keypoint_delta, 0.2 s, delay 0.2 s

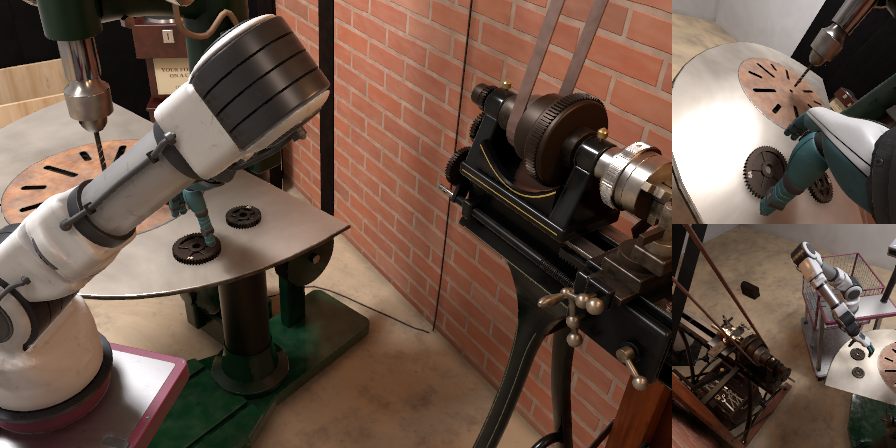R -248 670 978, -1 100 2, -63 -2 77, 96, tips 15 -10 123, 21 104 125, 4 105 126, -12 105 122. Camera 1568, 0 56 83, 100 0 0

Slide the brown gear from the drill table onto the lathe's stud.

R499506500t500500500i500500500m500500500r500499500
